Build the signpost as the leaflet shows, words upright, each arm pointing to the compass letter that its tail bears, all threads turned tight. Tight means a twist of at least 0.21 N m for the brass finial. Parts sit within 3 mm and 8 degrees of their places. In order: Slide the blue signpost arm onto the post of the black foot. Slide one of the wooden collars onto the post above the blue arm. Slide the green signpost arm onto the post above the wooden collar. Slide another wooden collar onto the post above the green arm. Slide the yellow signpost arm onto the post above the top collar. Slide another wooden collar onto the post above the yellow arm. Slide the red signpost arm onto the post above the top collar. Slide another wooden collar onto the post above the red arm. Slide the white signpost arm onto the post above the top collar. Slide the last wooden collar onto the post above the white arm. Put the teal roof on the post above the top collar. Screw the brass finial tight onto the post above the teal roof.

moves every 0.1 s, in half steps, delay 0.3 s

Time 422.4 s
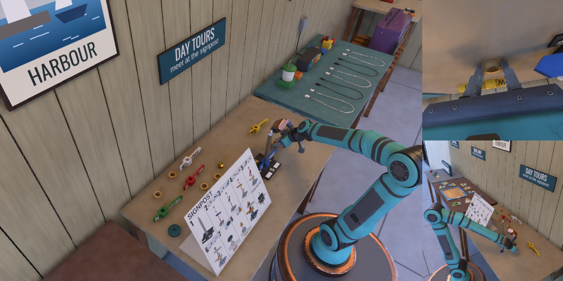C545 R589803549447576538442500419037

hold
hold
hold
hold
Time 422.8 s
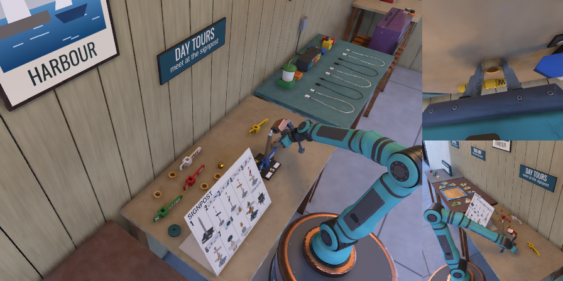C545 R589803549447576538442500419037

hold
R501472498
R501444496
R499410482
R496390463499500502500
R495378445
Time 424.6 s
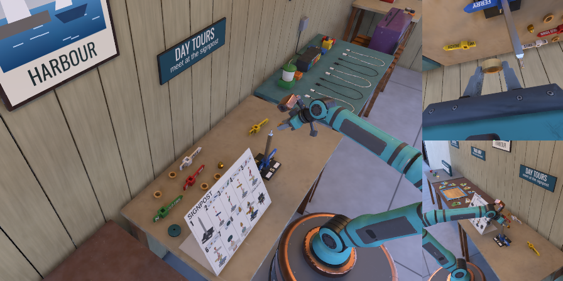C545 R582742516447576539441500419037

R462508493
R480508497
hold
hold
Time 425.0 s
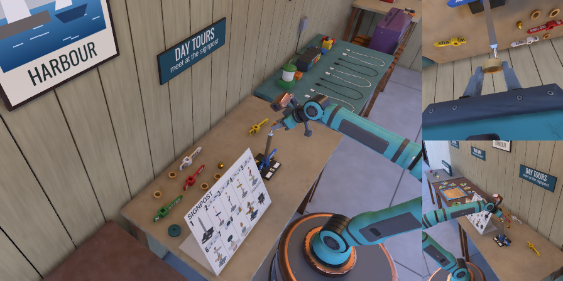C545 R573736509447576539441500419037

hold
R500518500498500499500
R500538500
R500546500500500497500
R503540500
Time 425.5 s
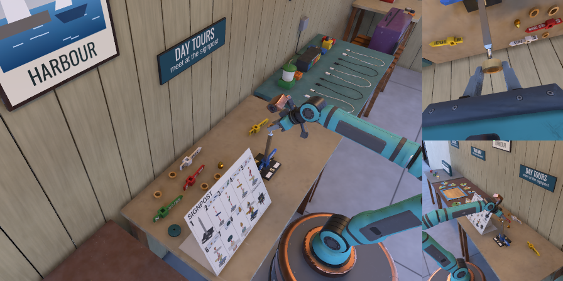C545 R570738509446575539441500419037

R503530500
R501530498
R501542498
R500560500
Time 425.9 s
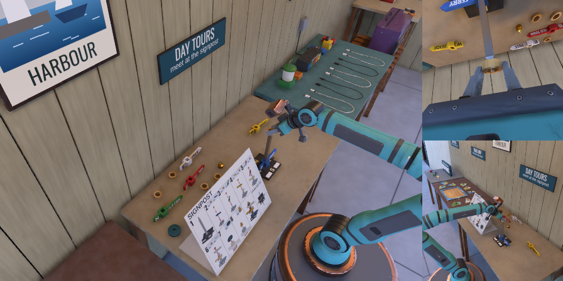C545 R570745509447576539441500419037

R500586500
R500604500
R501616498
R501616498
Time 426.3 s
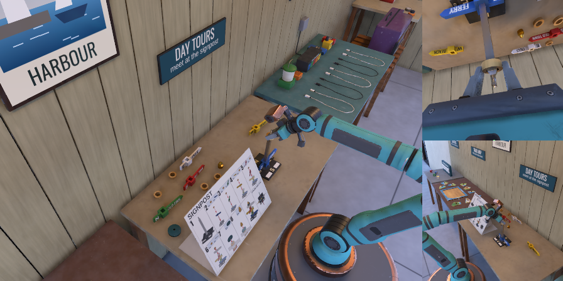C545 R570753509447576538441500419037

R503608500
R503592500
R501570498
R501550498
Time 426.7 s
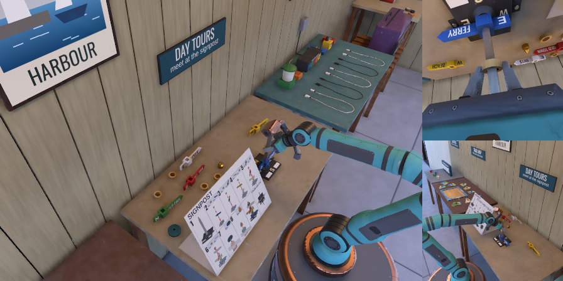C545 R570773509447576539441500419037

R501530498
R501516498
hold
R501500498500500500523
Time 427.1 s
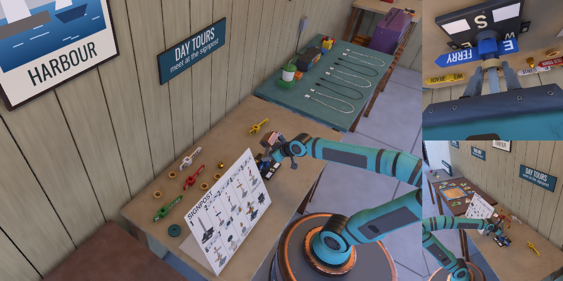C545 R570788509447576538441500419037

hold
hold
hold
R502498501
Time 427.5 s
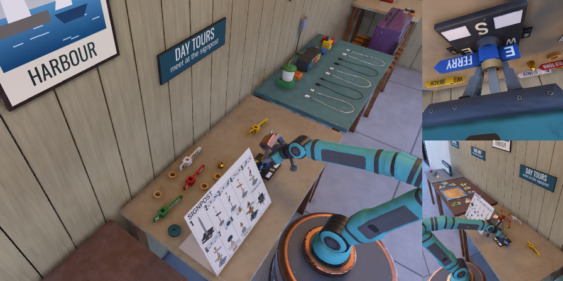C545 R570791509447576538441500419047

hold
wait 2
R514478488
R528454474497500500500
R533430452497496498500
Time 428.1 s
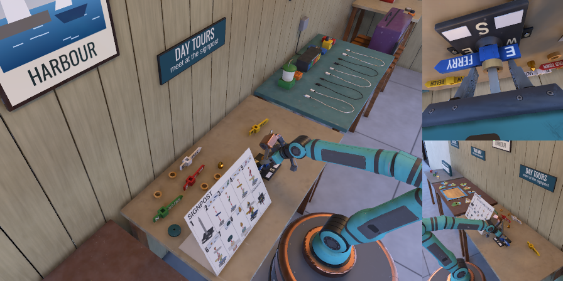C545 R570791509447576538441500419060

R524420435495490493500
R499416425493484489500
R473414426490478487500
R443418444490474484500
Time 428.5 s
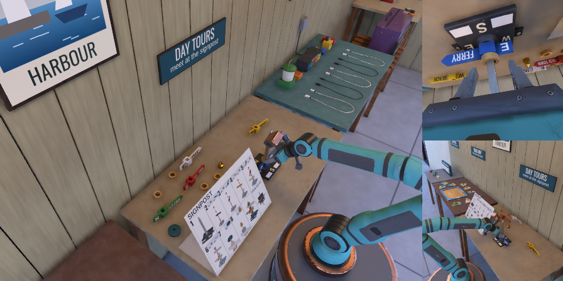C545 R574782503448577537442500418060

R419422465491470484500
R398424492491466483500
R385430513492462483500
R378442530492458483500
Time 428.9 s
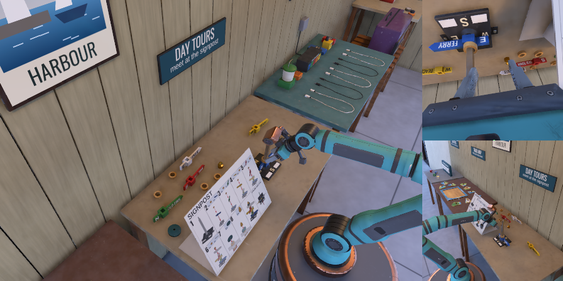C545 R568766491450583526454500411060

R378458535494456484500
R377476520498458487500
R378490498498458489500
R377506467499458491500
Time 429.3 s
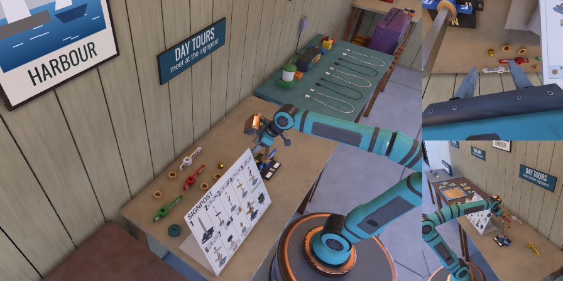C545 R548754493456589510477500403060

R376520446500458491500
R379530430501458493500
R382536423500460494500
R385540415501462496500
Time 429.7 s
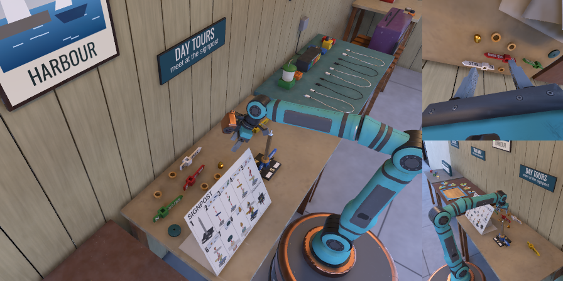C545 R525753492462592498504500400060

R387544412499462496500
R390546411500462498500
R394548410500462498500
R394548408500464498500
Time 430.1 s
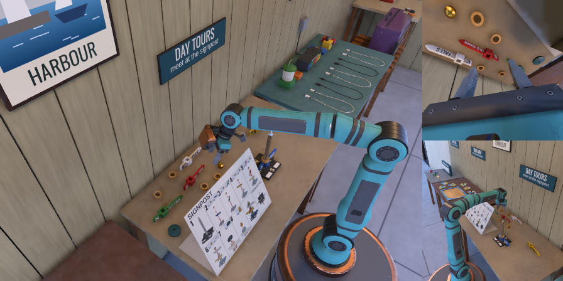C545 R503760478468594490529500404060

R396550409500464498500
R397554410500466498500
R397556412500466500500
R401560415500468500500
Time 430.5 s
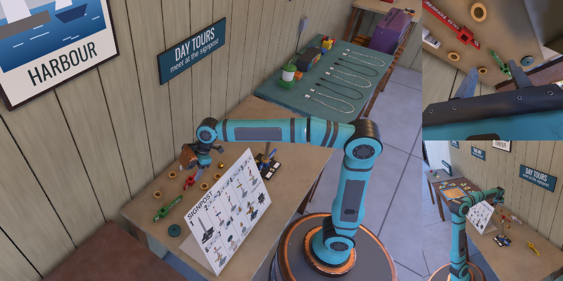C545 R482770461473595484551500414060

R410566421500470500500
R427570435500476500500
R448568451500482500500
R472558472
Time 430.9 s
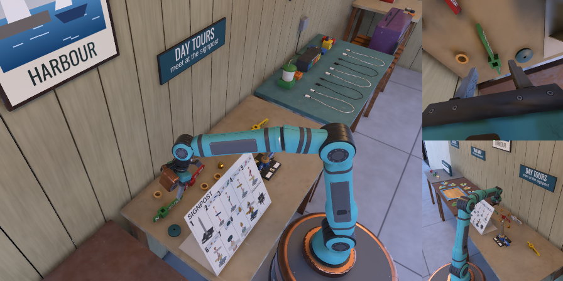C545 R463781445479596479569499427060

R489544486
R499524497
hold
hold
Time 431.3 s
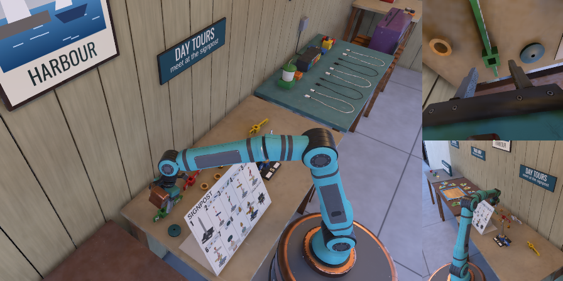C545 R454793436482596478576499435060

R502496501
hold
hold
hold
R504496501
R504494501
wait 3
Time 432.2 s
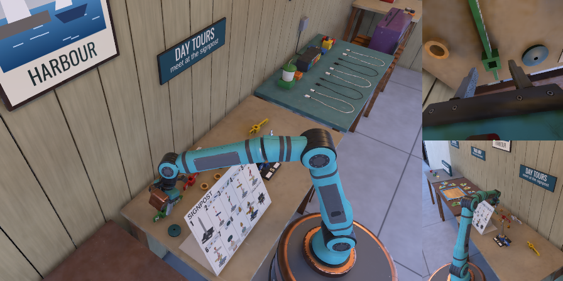C545 R454796436481596477576499435060

R503514499502498501500
R501530498
R501530498
R500514500
